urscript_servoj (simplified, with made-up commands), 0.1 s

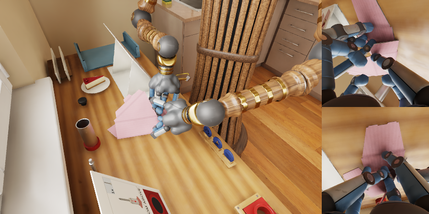R joints 83 30 -121 118 16 -90 43, 507 -152 29, 25 0 -97, 97 5 25, 0, tips 0 26 162, 30 5 189, -1 34 190, -34 4 189. L joints 31 41 -87 76 90 -64 -65, 577 -125 55, -26 -72 -65, 0 67 -74, 13, tips 0 -2 178, 34 0 132, 0 -34 132, -34 0 132. Torso joints 548. Base. Camera 1064 134 646, -64 -34 -69, -44 90 -4
right: servoj([1.4511, 0.5294, -2.1193, 2.0614, 0.2713, -1.5724, 0.7525])
right: rq_move(255)
right: set_thumb([0.000, 0.026, 0.162])
right: set_index([0.030, 0.005, 0.189])
right: set_middle([-0.001, 0.034, 0.190])
right: set_ring([-0.034, 0.004, 0.189])
left: servoj([0.5397, 0.7130, -1.5110, 1.3333, 1.5666, -1.1116, -1.1269])
left: rq_move(238)
left: set_thumb([0.000, -0.002, 0.178])
left: set_index([0.034, 0.000, 0.132])
left: set_middle([0.000, -0.034, 0.132])
left: set_ring([-0.034, 0.000, 0.132])
set_torso([0.548])
set_base([0.000, 0.000, 0.0000])

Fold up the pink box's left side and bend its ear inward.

right: servoj([1.4483, 0.5281, -2.1191, 2.0493, 0.2698, -1.5694, 0.7506])
right: set_thumb([0.000, 0.028, 0.160])
right: set_index([0.037, 0.003, 0.188])
right: set_middle([-0.001, 0.032, 0.190])
right: set_ring([-0.038, 0.001, 0.190])
left: servoj([0.5966, 0.7034, -1.5197, 1.3767, 1.5271, -1.0884, -1.0455])
left: rq_move(237)
left: set_thumb([0.000, -0.001, 0.178])
left: set_middle([0.000, -0.035, 0.132])
set_base([0.000, 0.000, -0.0006])
